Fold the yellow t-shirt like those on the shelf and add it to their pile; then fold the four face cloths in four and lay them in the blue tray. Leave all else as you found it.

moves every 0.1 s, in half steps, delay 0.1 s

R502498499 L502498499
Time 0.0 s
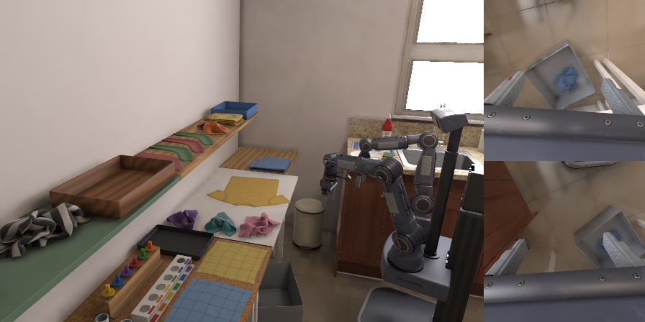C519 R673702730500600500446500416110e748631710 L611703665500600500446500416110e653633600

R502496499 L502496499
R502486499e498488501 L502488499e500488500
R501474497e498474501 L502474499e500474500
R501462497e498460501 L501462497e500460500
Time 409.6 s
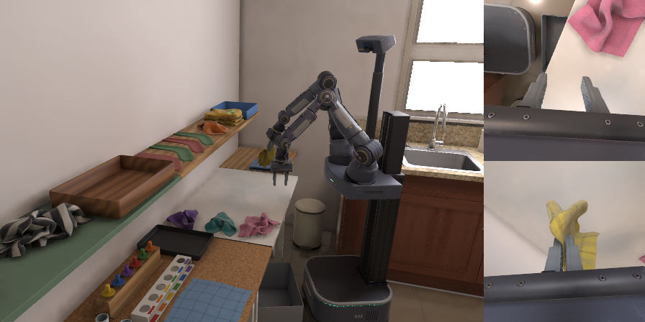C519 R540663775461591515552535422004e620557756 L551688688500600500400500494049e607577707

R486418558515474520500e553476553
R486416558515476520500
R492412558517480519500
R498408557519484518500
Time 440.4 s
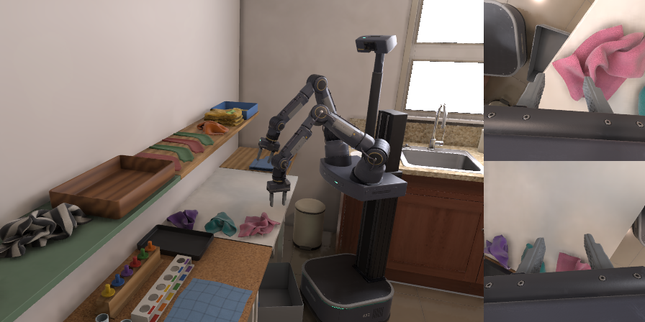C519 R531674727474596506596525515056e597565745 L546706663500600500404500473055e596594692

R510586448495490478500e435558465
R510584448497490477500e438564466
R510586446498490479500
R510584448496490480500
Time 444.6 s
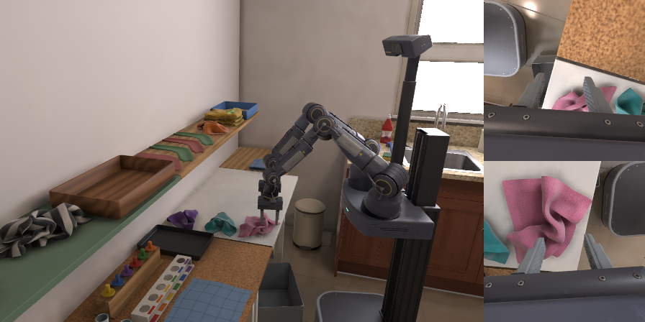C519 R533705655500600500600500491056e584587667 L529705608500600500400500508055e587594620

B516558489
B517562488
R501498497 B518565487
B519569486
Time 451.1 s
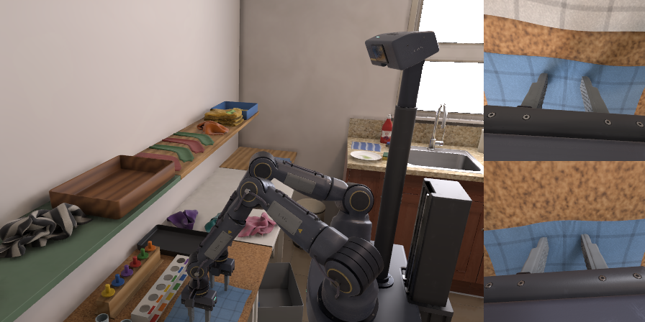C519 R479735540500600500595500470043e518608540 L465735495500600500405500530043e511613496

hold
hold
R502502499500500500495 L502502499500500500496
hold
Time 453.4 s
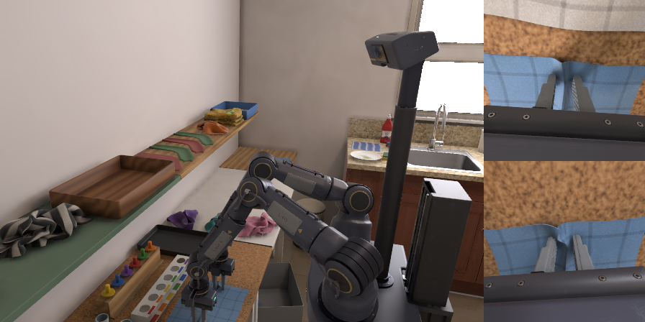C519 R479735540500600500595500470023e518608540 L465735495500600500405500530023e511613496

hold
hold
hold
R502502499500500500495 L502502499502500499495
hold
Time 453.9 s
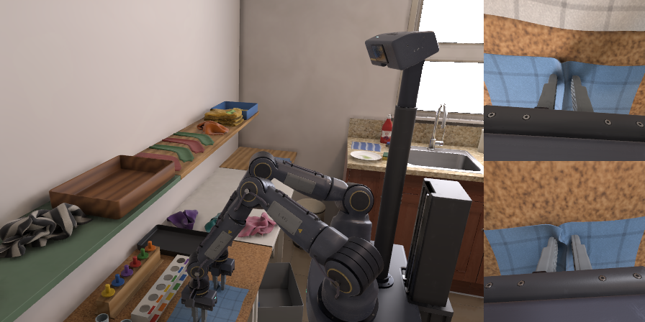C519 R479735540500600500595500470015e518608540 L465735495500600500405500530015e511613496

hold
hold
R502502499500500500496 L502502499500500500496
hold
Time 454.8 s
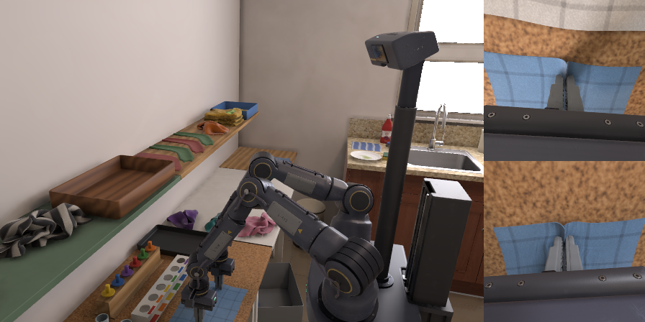C519 R479735540500600500596500470004e518608540 L465735495500600500405500530003e511613495

hold
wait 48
R504488500 L501488497
R504474500 L503474497
R503462501500500500495 L502462499500500500495
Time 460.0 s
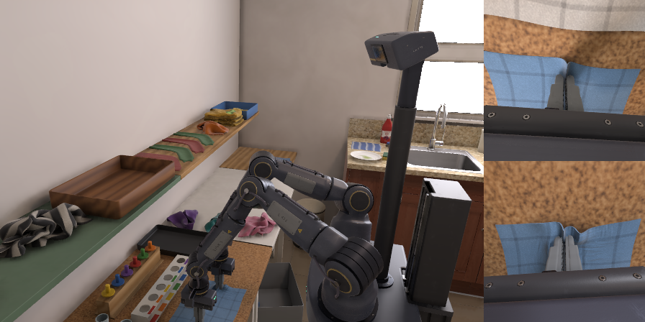C519 R479733540500600500595500470003e518606540 L465733495500600500405500530003e511611495

R503460501 L504460498e515476504
R504454498 L504452498
R504446498 L503446497
R504440498 L504442498
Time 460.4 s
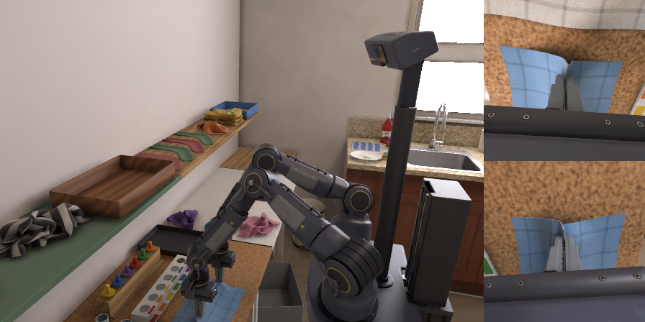C519 R479722540500600500596500470002e521599540 L465722495500600500405500530002e515604495

R504440500 L504440498
R504442500 L506442498
R506442499e522462495 L506442498e524466501
R506440498e524462494 L506440498
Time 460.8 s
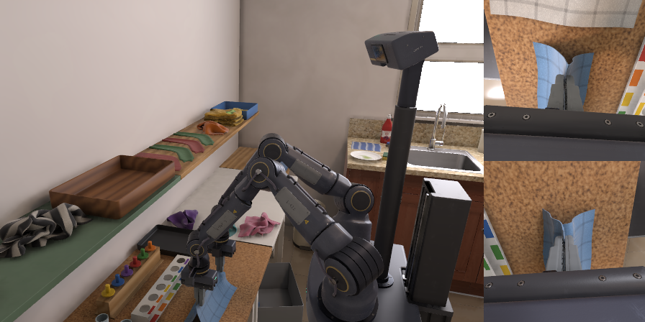C519 R480710540500600500595500470002e526589540 L466710495500600500405500530002e519595494

R506440499e525462498 L506440498
R507438501e529462501 L508440499
R512440502 L513440499500498500500
R514438503500498500500 L515438500
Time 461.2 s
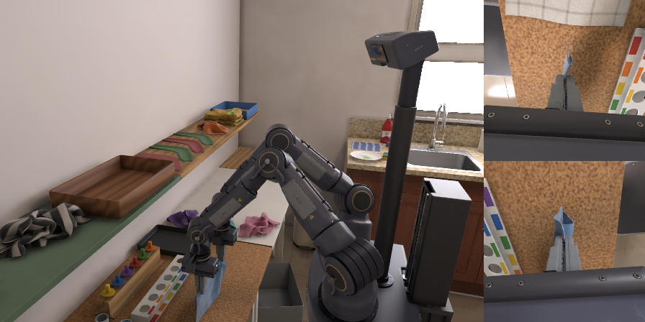C519 R482698540500600500596500470002e533581540 L468698495500600501404500529002e525587493

R514438503 L516438502
R514436503 L515438500498498501500
R514442503 L515442500
R510462502 L511462500e522484500
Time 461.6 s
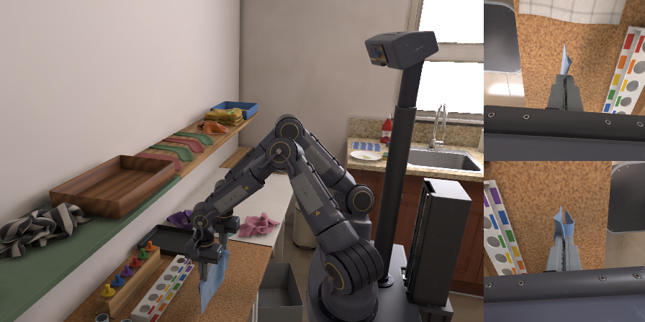C519 R484686540500600500596500471002e540573542 L471686495500600500404499528002e532580491

R504486500 L506484499e508498503
Le500504504
hold
hold
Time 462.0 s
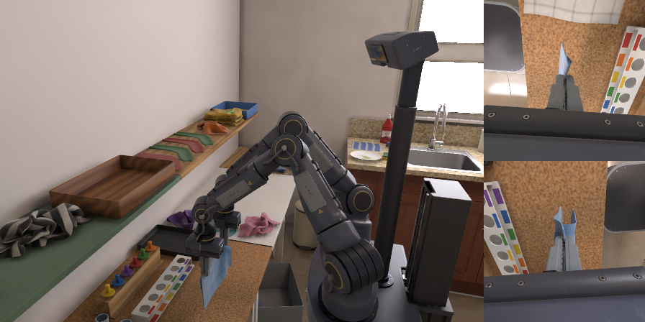C519 R484686540500600500596500471002e541572542 L471685495500600500404500528002e533579491

hold
hold
B499497501
B497492502
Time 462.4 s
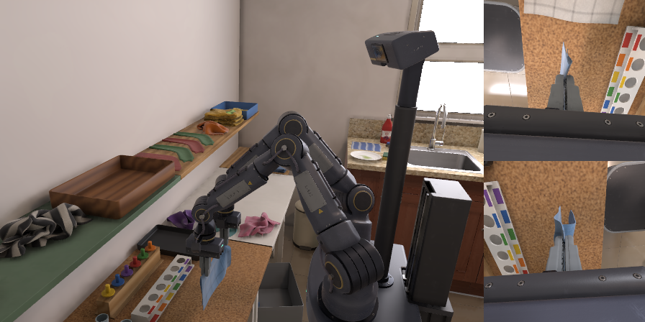C519 R484686541500600500596500471002e541572542 L471686495500600500404500528002e533579491

R503498501500498500500 B495485504
B493478505
B491472506
B489466508
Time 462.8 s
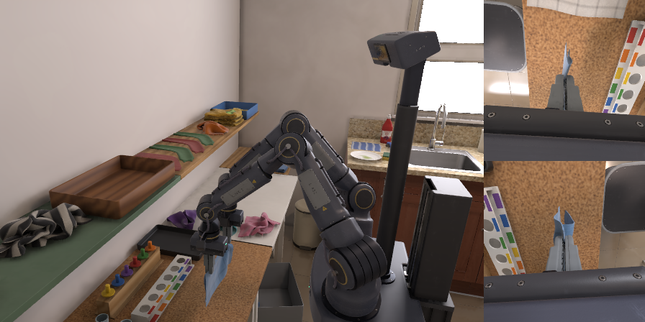C519 R488686546500600500596500473002e545572548 L475686500500600500404500527002e538579497

B487460510
B486455511
B484450512
B483446513
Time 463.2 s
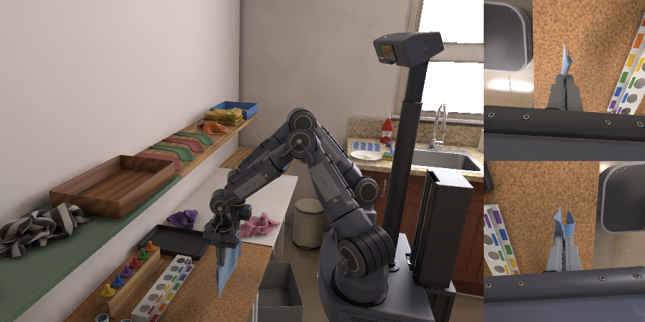C519 R498686560500600500597500477002e554572563 L487686514500600500403500524002e548579511

B481442513
B480438514
B479433516
B479432517
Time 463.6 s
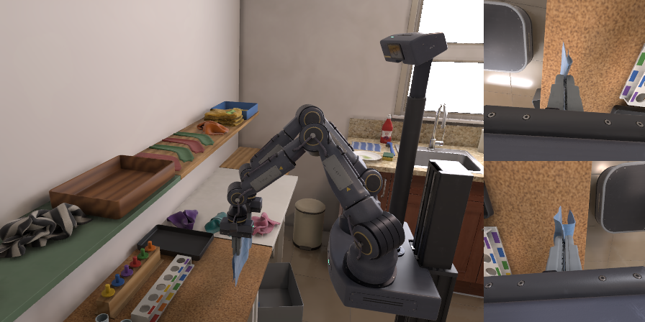C519 R509685576500600500598500480002e565572583 L500685530500600500402500520002e562579531

B478430517
B476426517
B477427517
B476425518
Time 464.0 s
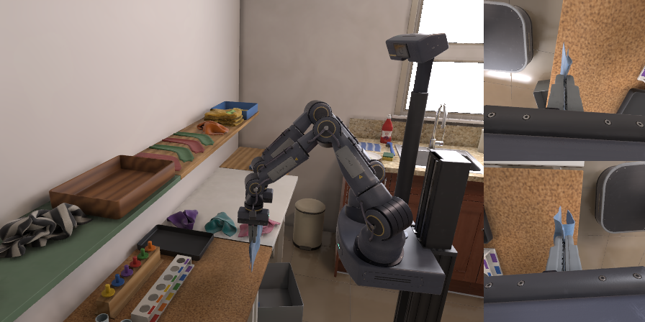C519 R521685597500600500599500485002e578572607 L514685551500600500401500515002e577579555

B477425518
B477428517
L500500496 B477427517
B477429517
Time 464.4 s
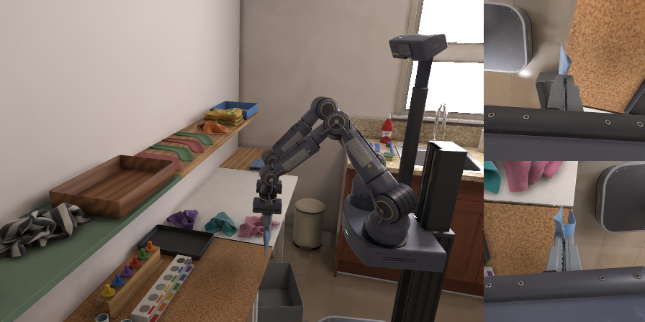C519 R533686620500600500600500490002e589572632 L528686573500600500401500510002e591579580

B479431516
B480434516
B480437515
B481443514
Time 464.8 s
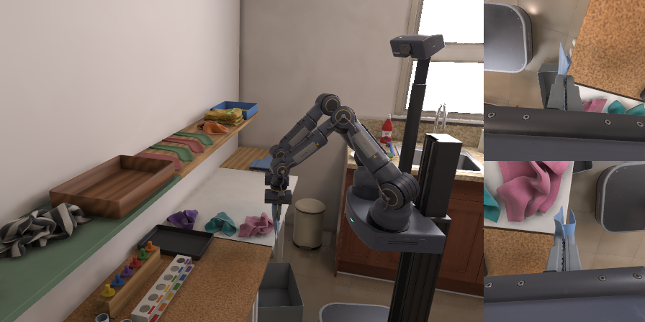C519 R544686643500600500600500495002e598572655 L541686596500600500400500505002e602579603

R504498498 B483448512
B485452511
B486456510
B488461510
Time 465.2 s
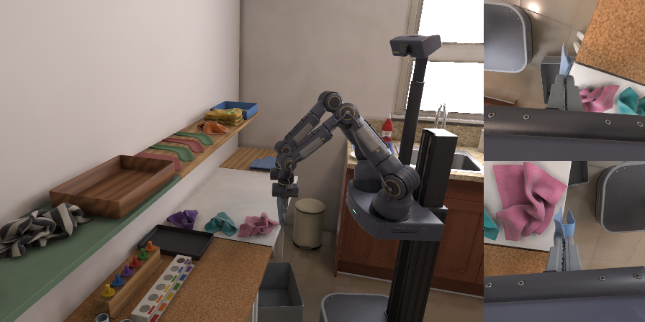C519 R550686658500600499600500498002e604572672 L549686611500600500400500502002e610579621

B490469508
B491474506
B493481504
B496487503
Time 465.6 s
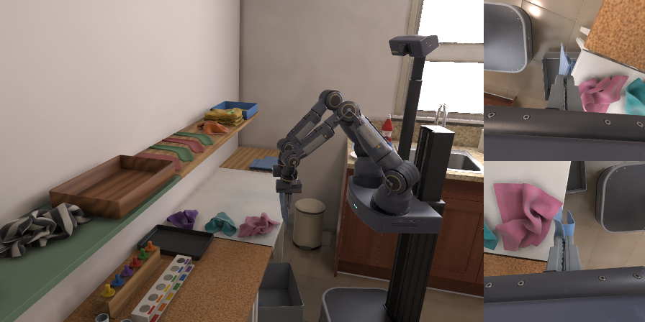C519 R553686665500600500600500500002e607572682 L553686618500600500400500501002e614579631

B498493502
hold
hold
hold
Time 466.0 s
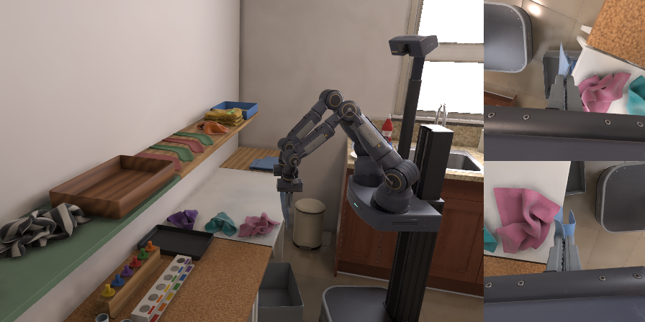C519 R554686666500600500600500500002e608572684 L553686619500600500400500500002e614579632

hold
hold
hold
B500496503
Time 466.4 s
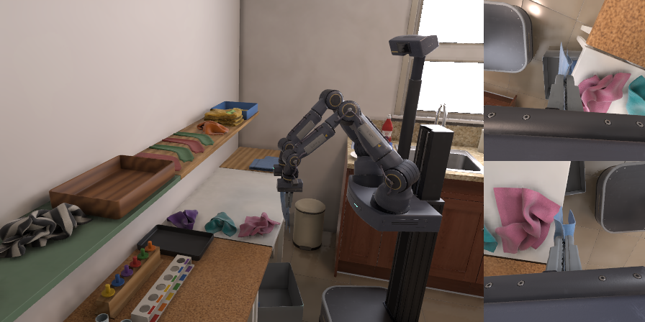C519 R554686666500600500600500500002e608572684 L553686619500600500400500500002e615579632

B500488508
B500476517
B499464525
B499453532
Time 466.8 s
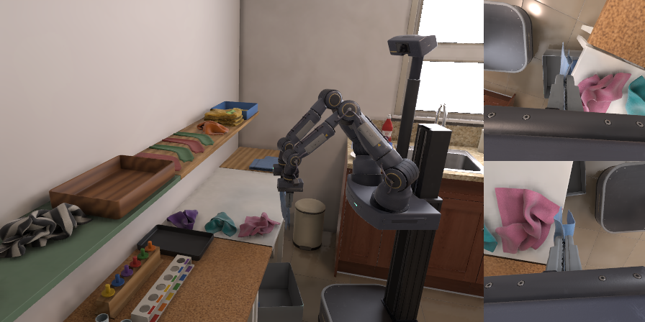C519 R553686669500600500600500504002e606572689 L555686622500600500400500496002e615579638

B500444538
B501437542
B501434545
B501430548
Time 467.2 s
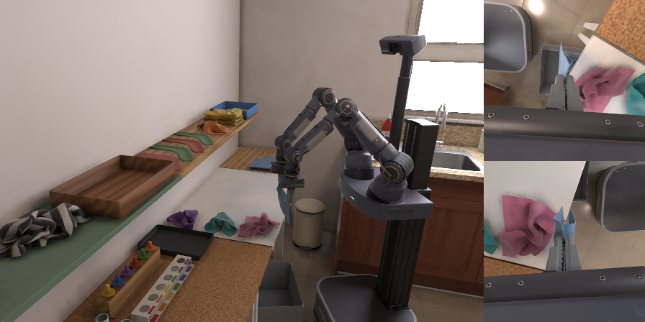C519 R549686681500600500598500517002e601572705 L558686634500600500401500483002e615579655

B501430548
B500430548
B500435544
B500441541
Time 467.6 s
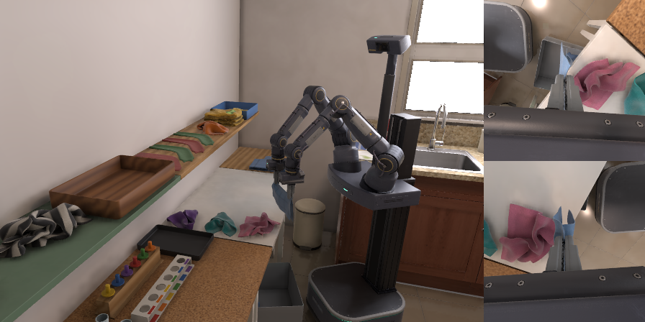C519 R545686690500600500596500529002e592572722 L559686645500600500404500472002e614579675

B500448536
B500457530
B500467522
B500480514
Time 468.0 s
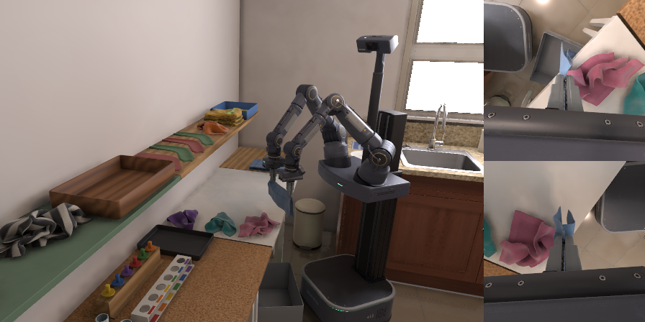C519 R541686697500600500593500537002e585572732 L559686653500600500407500463002e611579687

B500491506
hold
hold
hold
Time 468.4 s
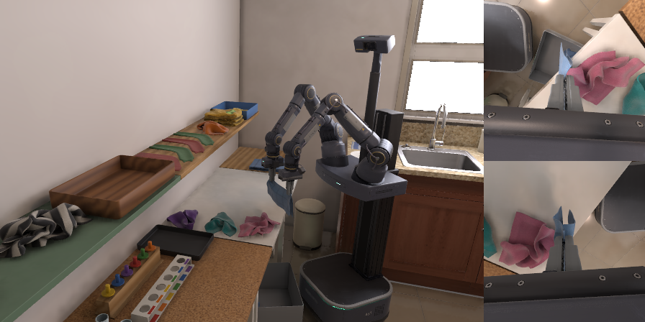C519 R541686697500600500592500538002e584572734 L559686653500600500407500462002e610579689

hold
hold
hold
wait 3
R490500537501506502500 L482500534501506502500
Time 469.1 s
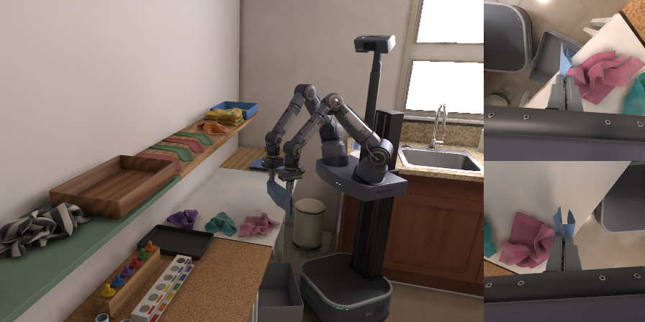C519 R541686697500600500592500538002e584572734 L559686653500600500407500462002e610579689

R478502575499510503500 L460502569499510503500
R468504598499514503500 L448504592499514503500e493528549
R468504598499514503500 L449504594499514503500
R469504596500514504500 L449504589499512503500
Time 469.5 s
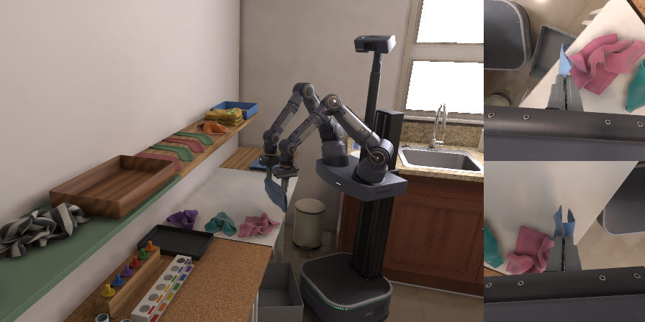C519 R536686711499600499595501531002e582570743 L551686667499600500405498469002e609583697

R472502592500512504500 L450504587499512503500
R473502594502512504500 L450504587500514504500e489536535
R470502593501514502500 L450502587500514504500e488540533
R470504593501514502500 L452502586500512504500e487542530
